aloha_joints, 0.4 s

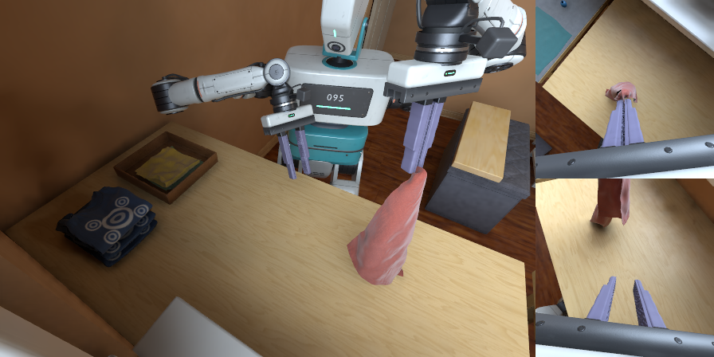R joints 100 45 -68 139 -91 87 -120, 364 -75 177, 43 32 -84, 59 -81 0, 34. L joints 136 11 -101 54 -65 109 -111, 519 117 374, 22 9 -97, 45 -89 2, 2. Torso joints 207. Base. Camera 906 -66 690, -69 -12 -71, -17 98 0
[2.367, 0.185, -1.758, 0.937, -1.142, 1.905, -1.940, 0.02, 1.737, 0.782, -1.178, 2.423, -1.594, 1.522, -2.098, 0.26, 0.207, 0.000, 0.000, 0.000]

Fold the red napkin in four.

[2.412, 0.213, -1.693, 0.941, -1.162, 1.912, -2.180, 0.04, 1.720, 0.867, -1.140, 2.451, -1.587, 1.491, -2.175, 0.26, 0.207, 0.000, 0.000, 0.000]
